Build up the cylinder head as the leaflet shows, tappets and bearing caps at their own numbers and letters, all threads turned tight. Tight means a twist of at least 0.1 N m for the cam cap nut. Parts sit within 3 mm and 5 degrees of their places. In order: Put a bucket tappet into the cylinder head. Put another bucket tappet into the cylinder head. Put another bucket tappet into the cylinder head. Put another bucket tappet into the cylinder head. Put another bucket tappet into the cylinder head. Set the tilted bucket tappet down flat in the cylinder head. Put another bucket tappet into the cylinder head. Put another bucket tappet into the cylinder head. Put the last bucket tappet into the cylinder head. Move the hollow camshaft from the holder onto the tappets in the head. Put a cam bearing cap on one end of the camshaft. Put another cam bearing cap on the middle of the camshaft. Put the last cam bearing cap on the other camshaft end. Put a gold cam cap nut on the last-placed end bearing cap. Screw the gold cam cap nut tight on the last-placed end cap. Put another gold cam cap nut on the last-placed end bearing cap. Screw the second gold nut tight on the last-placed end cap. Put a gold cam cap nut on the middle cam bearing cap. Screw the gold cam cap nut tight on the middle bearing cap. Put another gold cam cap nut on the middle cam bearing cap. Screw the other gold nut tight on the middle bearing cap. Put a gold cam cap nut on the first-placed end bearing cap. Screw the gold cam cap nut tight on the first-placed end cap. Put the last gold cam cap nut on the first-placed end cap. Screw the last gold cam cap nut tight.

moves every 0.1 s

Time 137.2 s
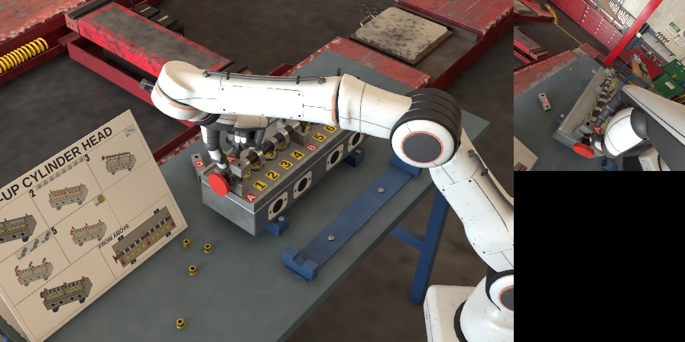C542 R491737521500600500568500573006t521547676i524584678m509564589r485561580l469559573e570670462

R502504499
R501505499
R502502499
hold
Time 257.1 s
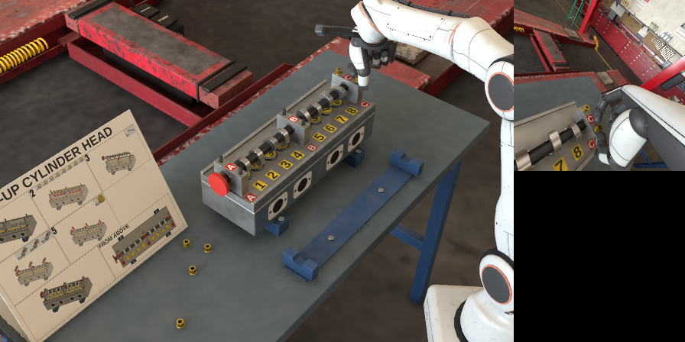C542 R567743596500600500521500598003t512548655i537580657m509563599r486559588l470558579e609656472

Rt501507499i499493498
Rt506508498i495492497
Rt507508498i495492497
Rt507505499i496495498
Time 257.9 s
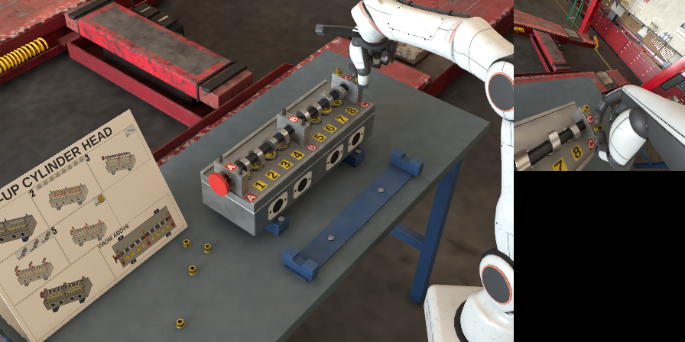C542 R567743596500600500521500598000t517550656i533577658m509563599r486559588l470558579e609656472

Rt509506496i495494496
Rt508507496i496494496
hold
Rt504508497
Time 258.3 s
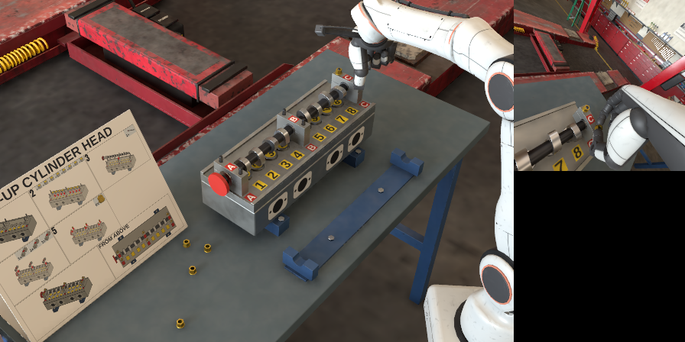C542 R567743596500600500521500598001t524549655i527579657m509563599r486559588l470558579e609656472

Rt501498500i499502500
Rt501495500i499505500
Rt499495500
Rt494498500i505502500
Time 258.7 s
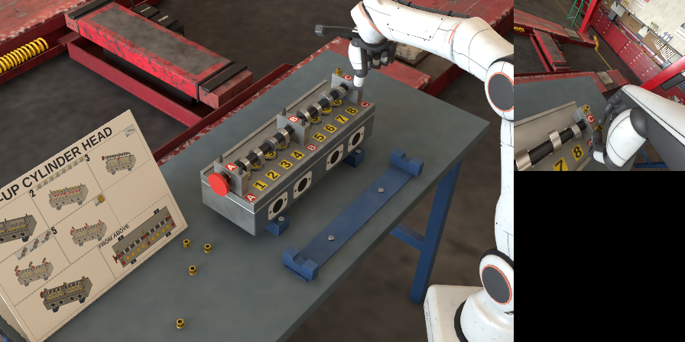C542 R567744596500600500521500598008t525545655i526583657m509563599r486559588l470558579e609656472

Rt489502499i510498499
Rt487506499i511494499
Rt492507500i507494500
Rt498507500i501494500
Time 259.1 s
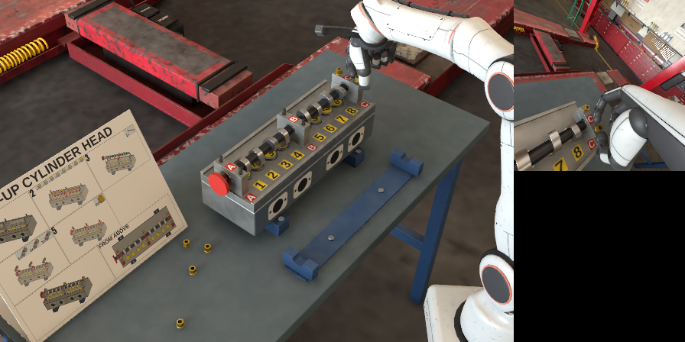C542 R567743596500600500521500598000t511550654i538578657m509563599r486559588l470558579e609656472

Rt504508499i496493498
Rt507508498i495492497
Rt507505499
Ri497496498
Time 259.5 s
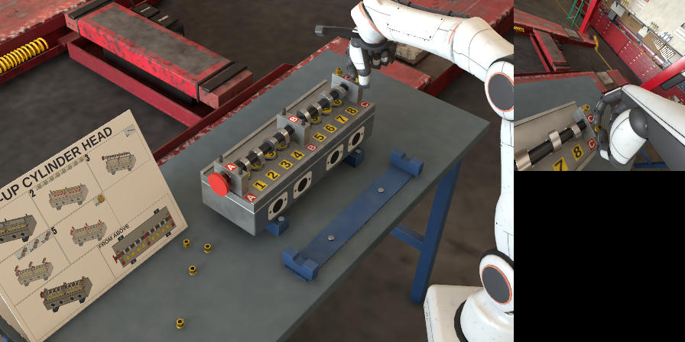C542 R567744596500600500521500598000t514554655i536574657m509563599r486559588l470558579e609656472

Rt507503498i496496497
Rt507503497i495497496
Rt508503497i495496496
Rt509504497i495496497
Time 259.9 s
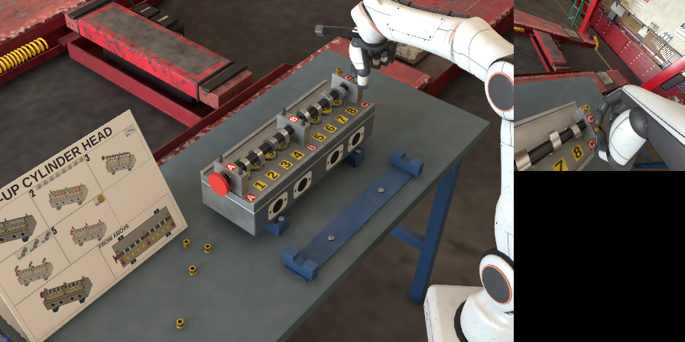C542 R567744596500600500521500598000t517551655i531577657m509563599r486559588l470558579e609656472

Rt509506497i496495497
Rt508507497
R501499498500500500500t507507497
Rt503499499i499502499
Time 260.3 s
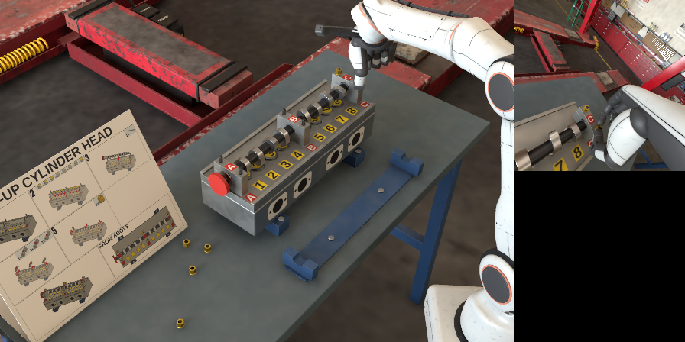C542 R567743596499600500521500598001t524549655i526579657m509563599r486559588l470558579e609656472

Rt501496499i499505499
Rt500495500
Rt496497500i503503500
Rt491501500i508499500
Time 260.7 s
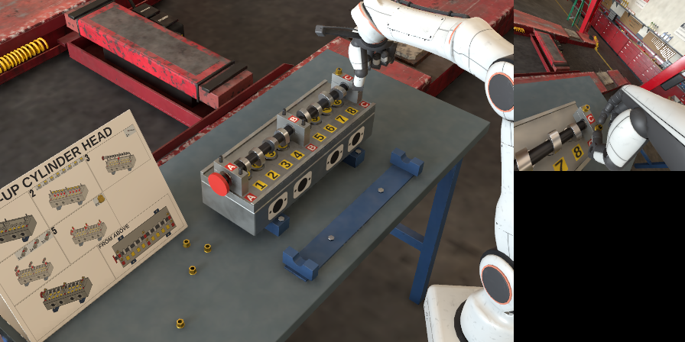C542 R567743596499600500521500598008t524544655i526584656m509563599r486559588l470558579e609656472

Rt487504500i511496501
Rt489506500i509494500
Rt496506500i504494500
Rt502508499i498493498
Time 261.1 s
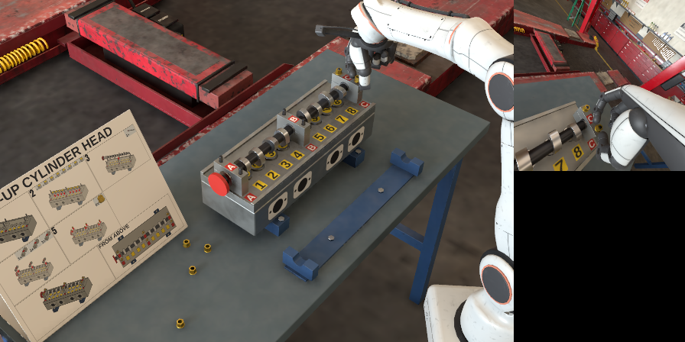C542 R567743596499600500521500598000t511550655i538578657m509563599r486559588l470558579e609656472

Rt506509498i495492497
Rt507506499
Ri496494497
Rt507504498i495495497
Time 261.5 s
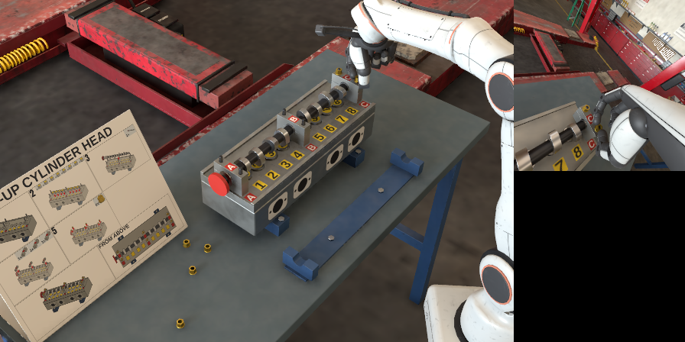C542 R567743596499600500521500598000t514553656i536576657m509563599r486559588l470558579e609656472

Rt508504497
Rt508504497i495495496
Rt508505496i495495495
Rt508505496i495495496
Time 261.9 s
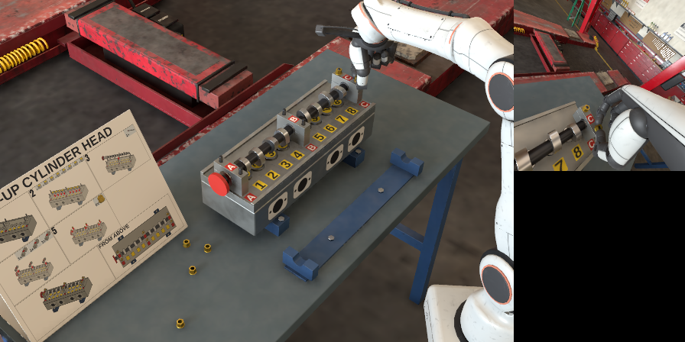C542 R567743596499600500521500598000t518551655i532577658m509563599r486559588l470558579e609656472

Rt508506496
R501499499t507507497
Rt503499500i499500500
Rt502497500i499503500
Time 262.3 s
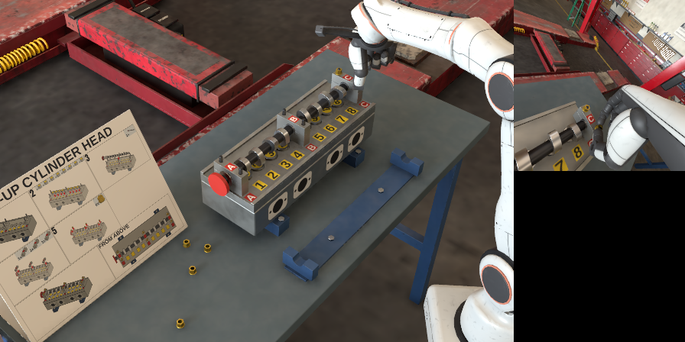C542 R567744596499600500521500598001t525549655i526579657m509563599r486559588l470558579e609656472

Rt501495500i499505500
Rt498496500i501504500
Rt493499500i506501500
Rt488503500i511497500
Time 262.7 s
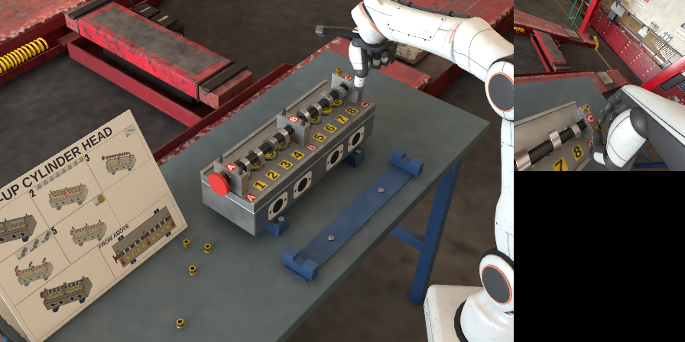C542 R567744596499600500521500598008t523544655i528584657m509563599r486559588l470558579e609656472

Rt487506500i511494500
Rt493507499i506494499
Rt500507499i500493498
Rt505508498i495492497
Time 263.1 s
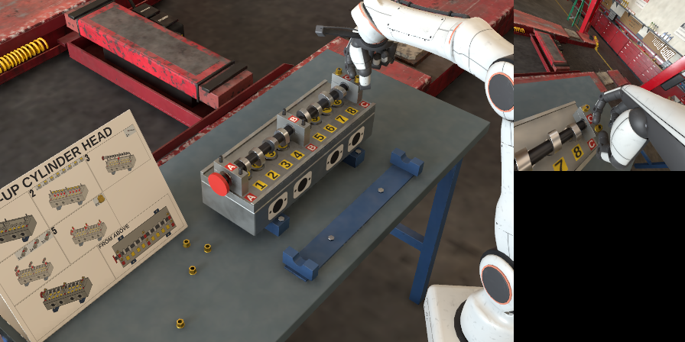C542 R567744596499600500521500598000t511552654i538576656m509563599r486559588l470558579e609656472

Rt506508498i494492497
Rt507505499i496494498
Ri496494497
Rt508504497i496495496
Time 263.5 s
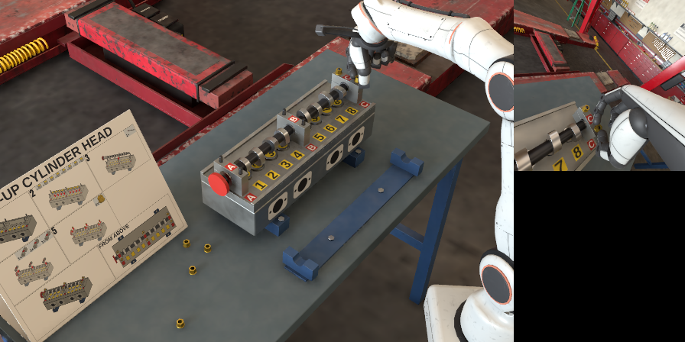C542 R567743596499600500521500598000t513553655i536575658m509563599r486559588l470558579e609656472

Rt508505497i494495496
Rt509505497
Rt508506497i495494496
R500500499t508506496i496494495
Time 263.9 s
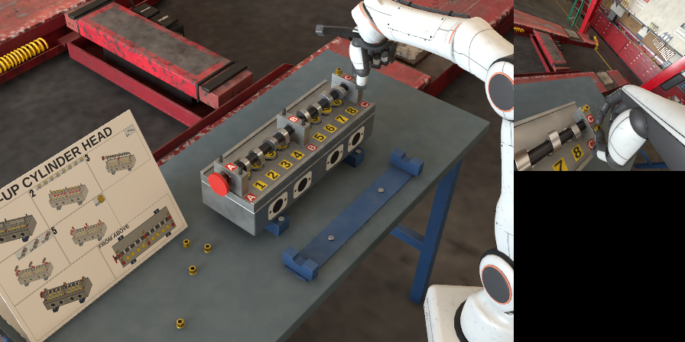C542 R567743596499600500521500598000t519550655i531578658m509563599r486559588l470558579e609656472

Ri497494496
Rt505507497
Rt502498500i499501500
Rt502495500i500504500
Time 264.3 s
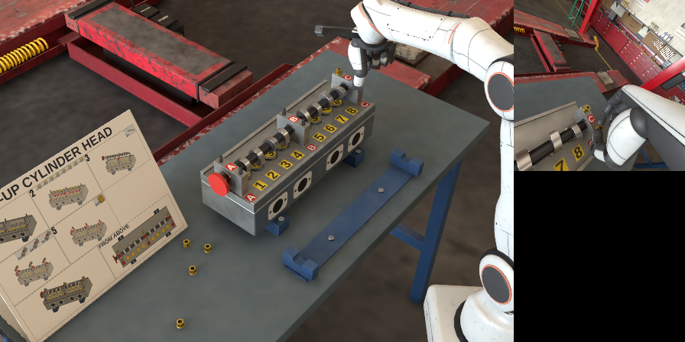C542 R567744596499600500521500598002t525549655i526579657m509563599r486559588l470558579e609656472

Rt500495500i500505500
Rt495498500i504503500
Rt489502500i509499500
Rt487505500i512495500
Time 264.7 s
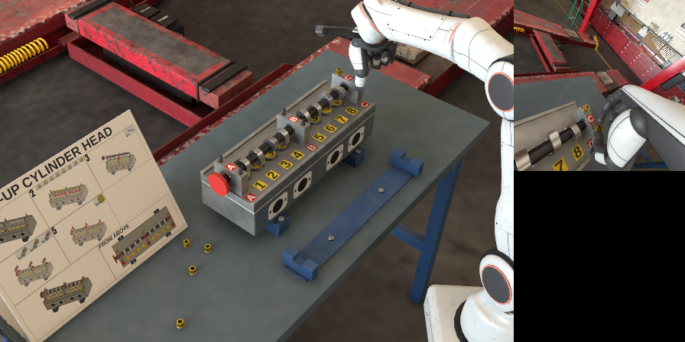C542 R567744596499600500521500598008t522544655i529584657m509563599r486559588l470558579e609656472

Rt490506499i508494499
Rt497506499i502494498
Rt504508499i497493498
Rt507509498i495491497
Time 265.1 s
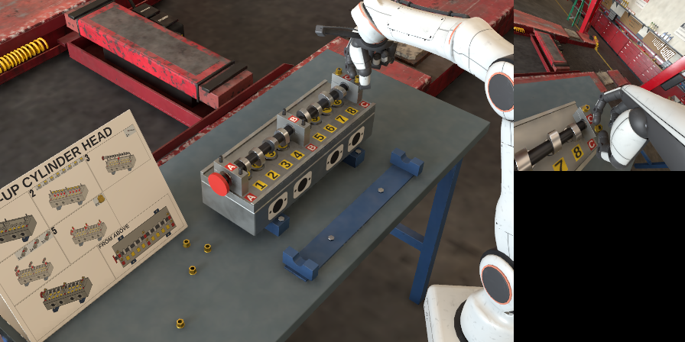C542 R567744596499600500521500598000t511552654i538576656m509563599r486559588l470558579e609656472

Rt507505499i496494498
Ri496495498
Rt507504498i495495497
Rt508505497i495495496
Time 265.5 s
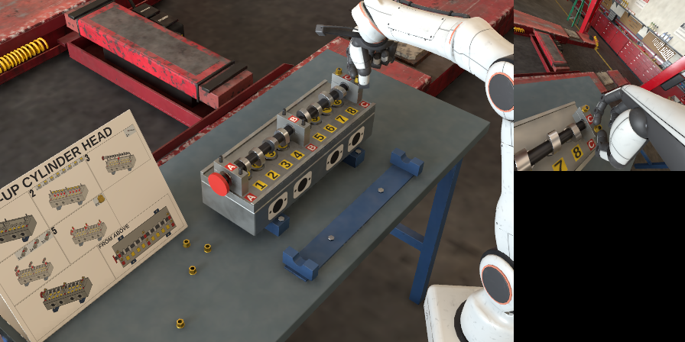C542 R567743596499600500521500598000t514552655i535576657m509563599r486559588l470558579e609656472

Rt509505497i495495496
Rt509506496i495495496
Rt508506496i495495496
Rt508507496
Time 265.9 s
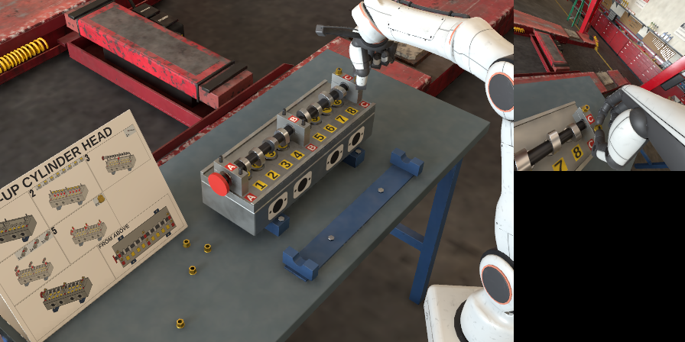C542 R567743596499600500521500598000t520550655i529579658m509563599r486559588l470558579e609656472

Rt507507497
Rt503499500i499501500
Rt502496500i499503500
Rt501495500i499505500
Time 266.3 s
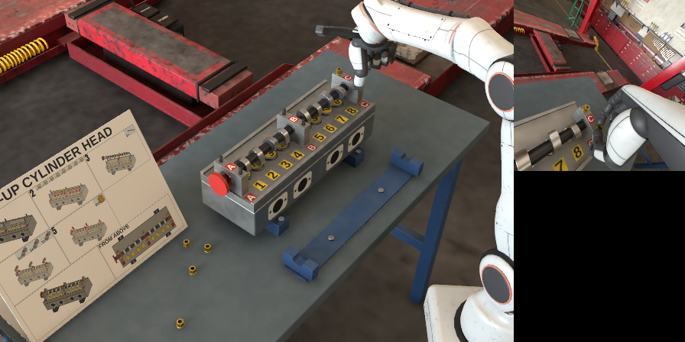C542 R567744596499600500521500598004t525547655i526581657m509563599r486559588l470558579e609656472

Rt497497500i501503500
Rt491500500i507500500
Rt487504500i511496500
Rt488506500i510494500
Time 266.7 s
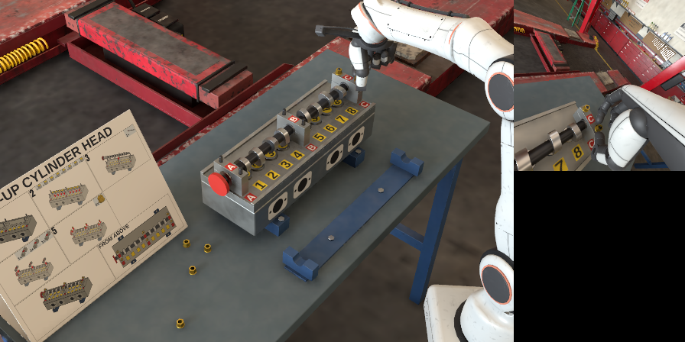C542 R567744596499600500521500598007t519545655i531583657m509563599r486559588l470558579e609656472

Rt495506499i505494499
Rt501507499i499494498
Rt506508498i495492497
Rt506508498i495493497
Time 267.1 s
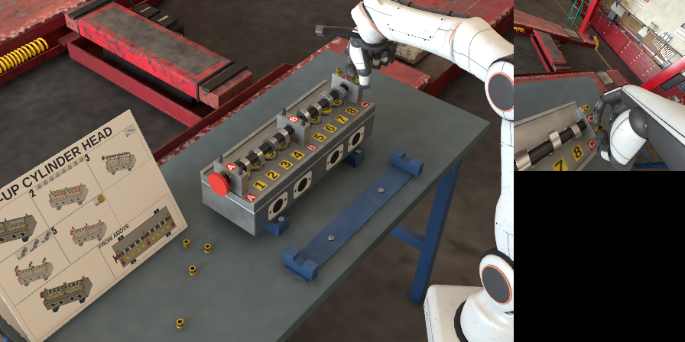C542 R567744596499600500521500598000t512553654i536575656m509563599r486559588l470558579e609656472

Rt507505499i496495498
Ri496495497
Rt508504497
Rt508505497i495495496
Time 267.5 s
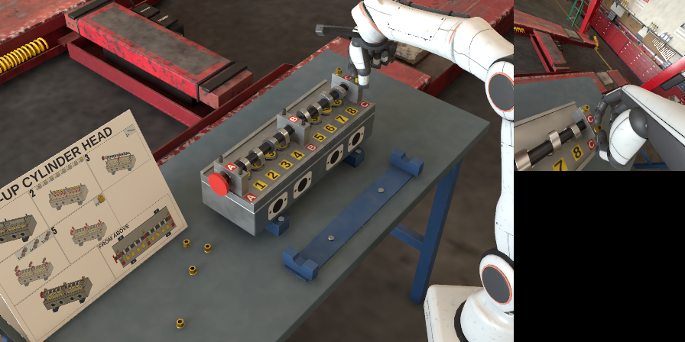C542 R567743596499600500521500598000t515551656i534576658m509563599r486559588l470558579e609656472

Rt509505497i495495496
Rt509506497i495495496
Rt508506496i496494496
Rt508507496
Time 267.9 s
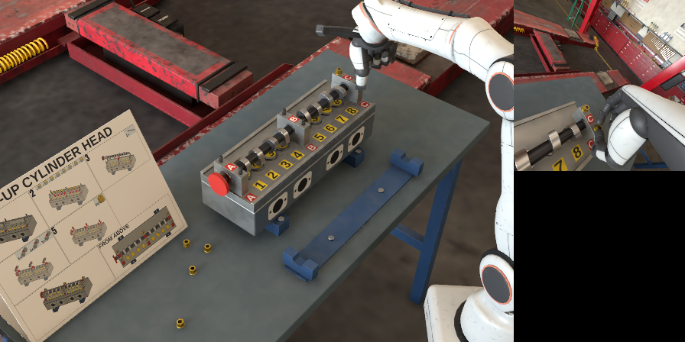C542 R567743596499600500521500598001t522549656i527579658m509563599r486559588l470558579e609656472

hold
Rt502498499i500502499
Rt501495499i500505499
Rt499495500
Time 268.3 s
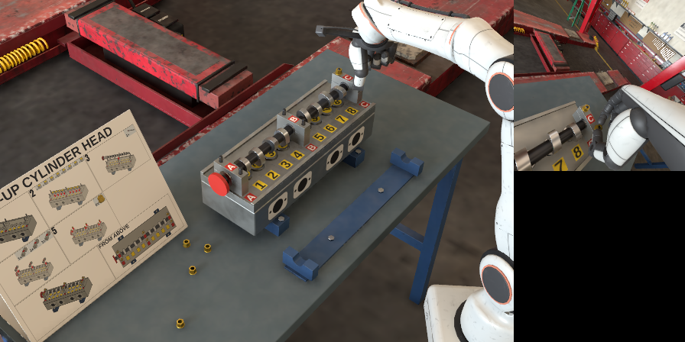C542 R567744596499600500521500598005t526547654i526581657m509563599r486559588l470558579e609656472

Rt494498500i505502500
Rt489502500i510498500
Rt487506500i512494500
Rt491507500i507494500
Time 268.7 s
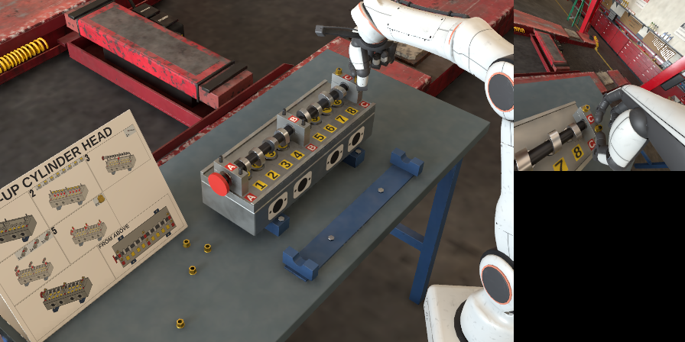C542 R567744596499600500521500598004t514547654i536581657m509563599r486559588l470558579e609656472

Rt498507499i501494499
Rt505508499i496493498
Rt507508498i495492497
Rt507505499i496494498
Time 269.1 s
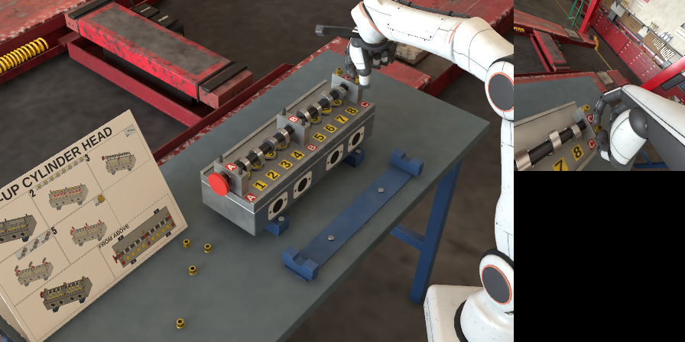C542 R567743596499600500521500598000t512553655i537575657m509563599r486559588l470558579e609656472

hold
Rt508504498i495495497
Rt508504497i494495496
Rt509505497i494495496
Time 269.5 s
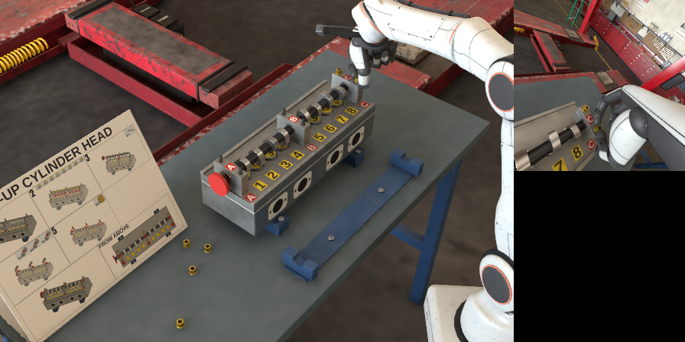C542 R567743596499600500521500598000t515551656i535576658m509563599r486559588l470558579e609656472

Rt509506496i495495495
Rt508507496i496494495
Rt507507496i497493496
Rt506507497i499493497
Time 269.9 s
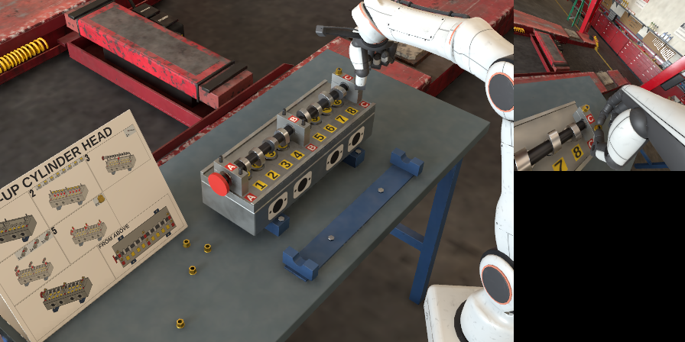C542 R567744596499600500521500598001t523549655i526579657m509563599r486559588l470558579e609656472

Rt503499500i500501500
Rt502496500i500504500
Rt500495500i499505500
Rt496497500i502503500
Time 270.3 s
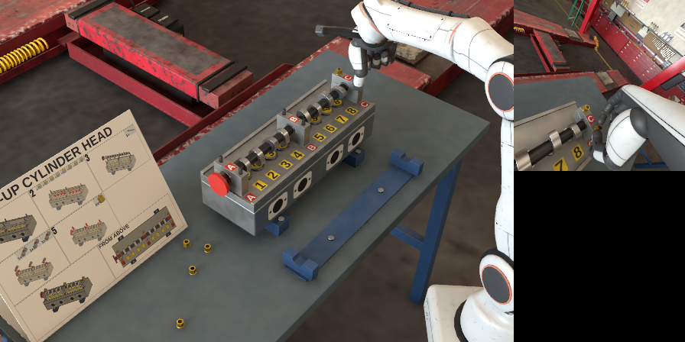C542 R567744596499600500521500598007t526545655i526583657m509563599r486559588l470558579e609656472

Rt490501500i508499500
Rt487505500i512495500
Rt489506500i510494500
Rt496506499i504494499
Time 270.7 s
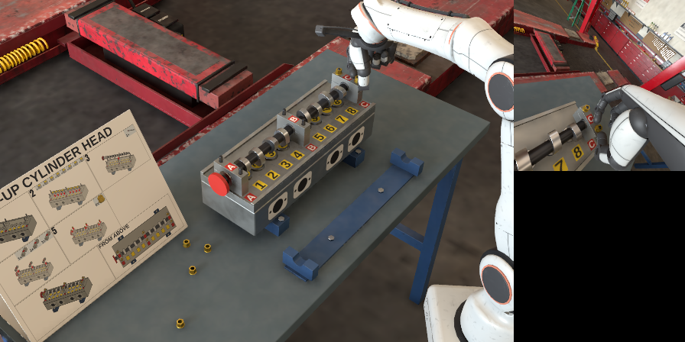C542 R567744596499600500521500598002t512549655i538579657m509563599r486559588l470558579e609656472

Rt503507499i498493498
Rt506508498i494492497
Rt507506499
hold
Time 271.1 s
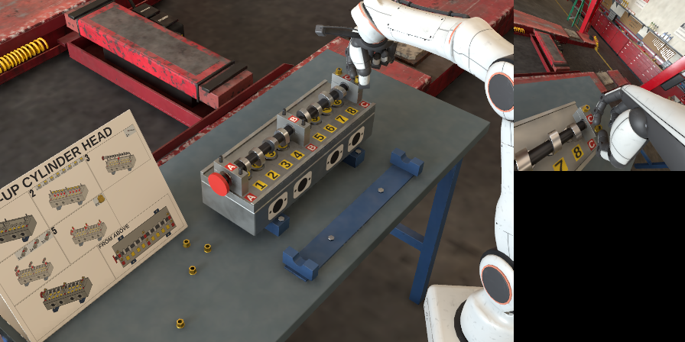C542 R567743596499600500521500598000t513553655i536575657m509563599r486559588l470558579e609656472

Rt507505498i496495497
Rt508505497
Rt508505497i495495496
Rt509505496i495495495
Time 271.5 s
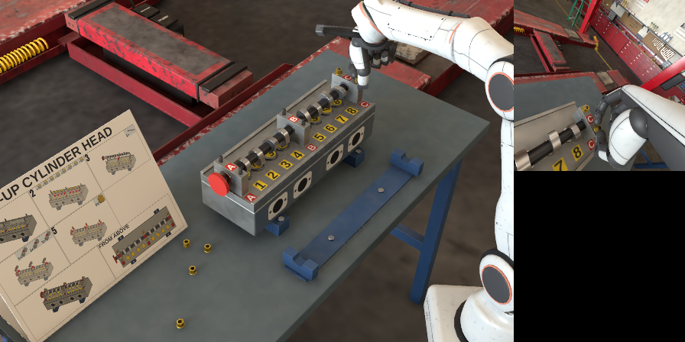C542 R567743596499600500521500598000t517551656i533577658m509563599r486559588l470558579e609656472

Rt509506496i495495495
Rt508506497i496494496
Rt507507497
Rt504499500i499500500
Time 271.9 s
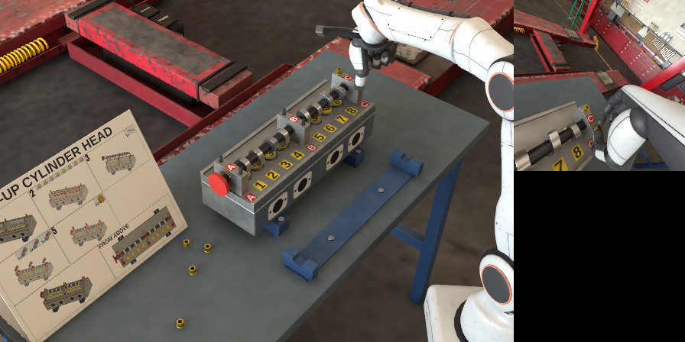C542 R567744596499600500521500598001t524549655i526579657m509563599r486559588l470558579e609656472

Rt502497500i499503500
Rt501495499i499505499
Rt498496499i501504499
Rt493499500i506501500
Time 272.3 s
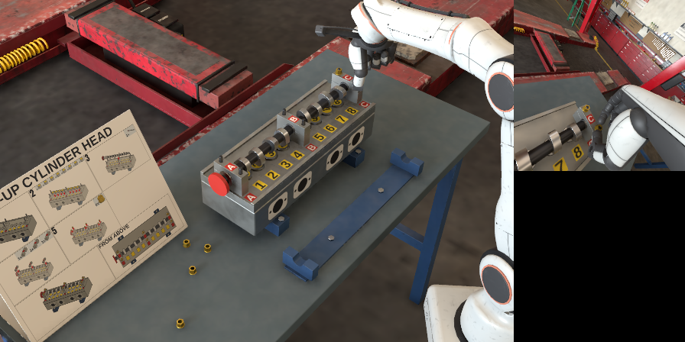C542 R567744596499600500521500598008t525544654i526583656m509563599r486559588l470558579e609656472

Rt488503500i511497500
Rt487506500i511494500
Rt493507500i506494500
Rt500507499i500493499
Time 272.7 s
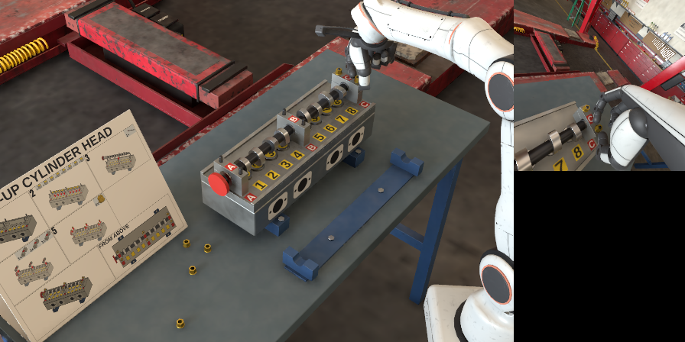C542 R567744596499600500521500598000t511550654i539578657m509563599r486559588l470558579e609656472

Rt505508499i495492498
Rt506508498i494492497
Rt507505499i496495498
hold
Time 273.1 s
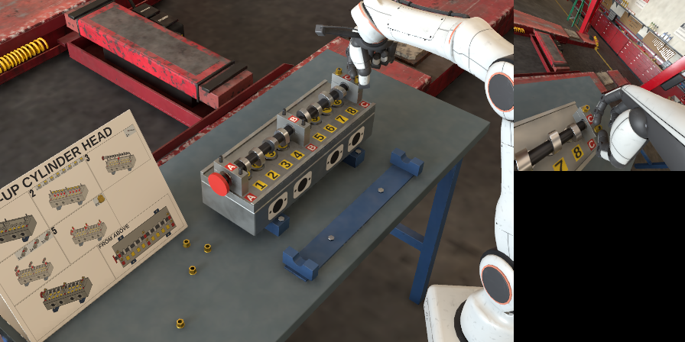C542 R567743596499600500521500598000t513553655i536575658m509563599r486559588l470558579e609656472

Rt508505497i496495496
Rt508505497i495495496
Rt509505496i495495495
Rt508505497i495495496
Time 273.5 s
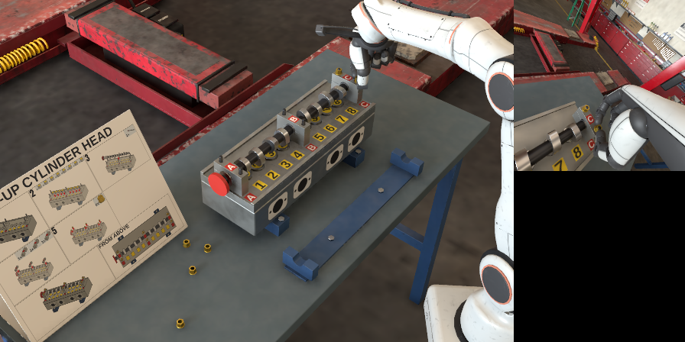C542 R567743596499600500521500598000t518550655i532578658m509563599r486559588l470558579e609656472

Rt509506497i496494496
hold
Rt506507496i499493496
Rt503498499i499501499
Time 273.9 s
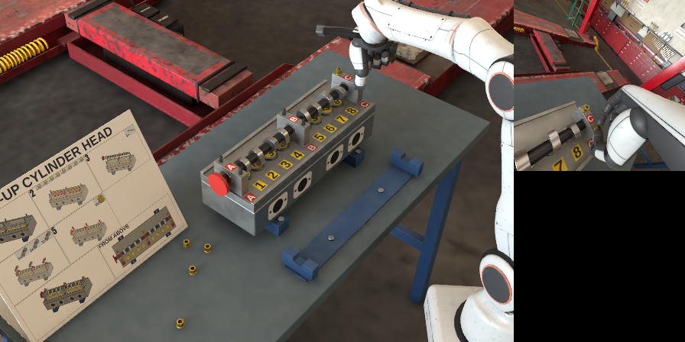C542 R567744596499600500521500598001t524549655i526579658m509563599r486559588l470558579e609656472

Rt502495499i499504499
Rt500495500
Rt495498500i504503500
Rt489502500i509499500
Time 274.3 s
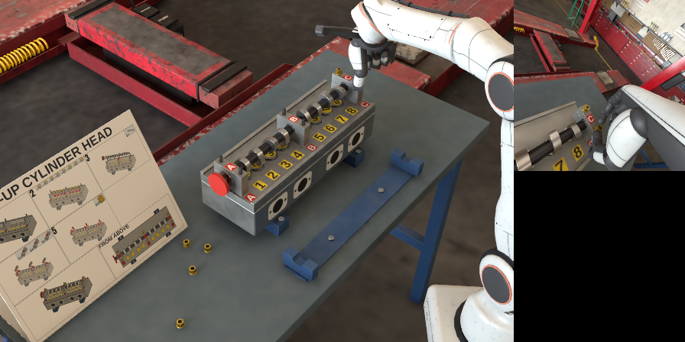C542 R567744596499600500521500598008t524544654i527583657m509563599r486559588l470558579e609656472

Rt487505500i512495500
Rt490506500i508494500
Rt497507499i502494499
Rt503508499i497493498
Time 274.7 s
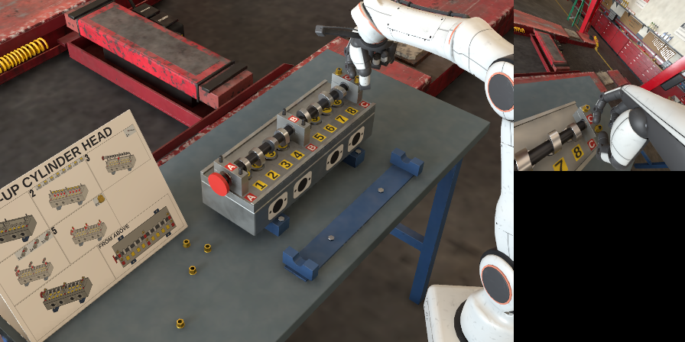C542 R567744596499600500521500598000t511550654i538578657m509563599r486559588l470558579e609656472

Rt507508498i495492497
Rt507505499
R500500499i496495497
Rt507504498i495495497
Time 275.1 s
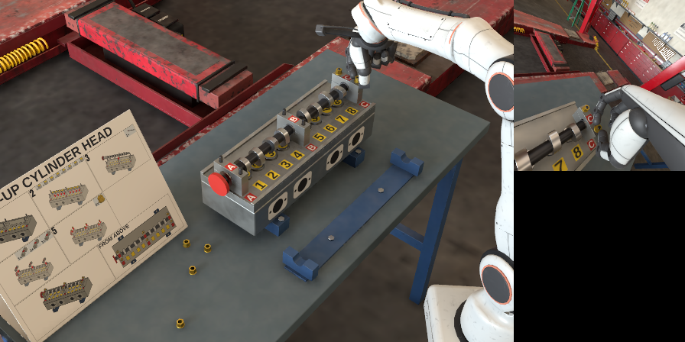C542 R567743596499600500521500598000t513553655i536575657m509563599r486559588l470558579e609656472

Rt508504497
Rt509505497i495495496
Rt509506497i495495496
Rt509506497i495495496
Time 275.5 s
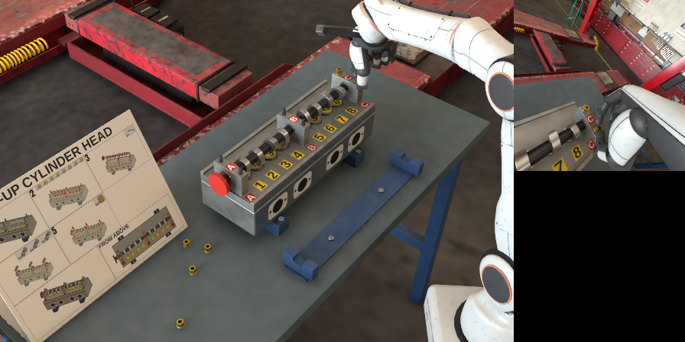C542 R567743596499600500521500598000t519550655i531578658m509563599r486559588l470558579e609656472

Rt508507497
Ri499493496
Rt503499499i499500499
R500500499t502496499i499503499
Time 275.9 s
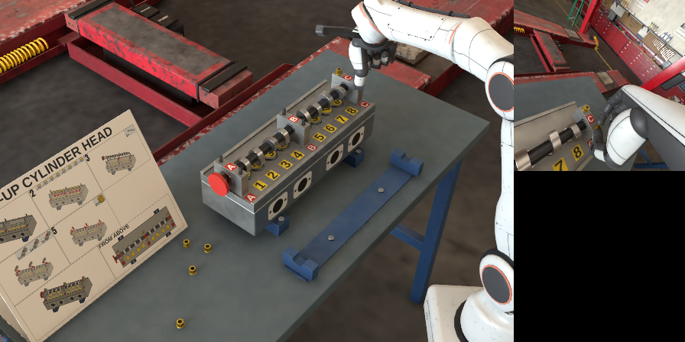C542 R567744596499600500521500598002t525549655i526579657m509563599r486559588l470558579e609656472

Rt501495500i499505500
Rt497497500i502503500
Rt491500500i507500500
Rt487504500i511496500
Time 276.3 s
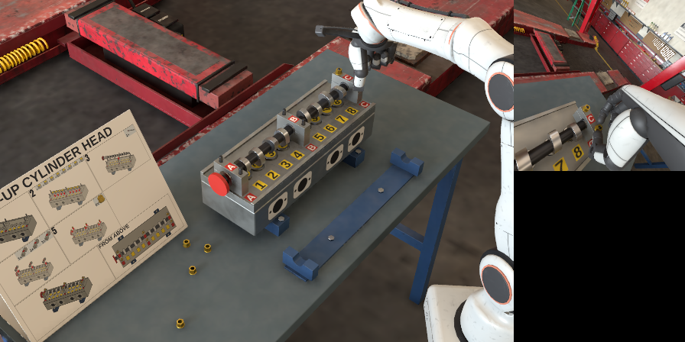C542 R567744596499600500521500598008t522545654i529583657m509563599r486559588l470558579e609656472

Rt488506500i510494500
Rt494506500i505494500
Rt501507499i499493498
Rt506508498i495492497
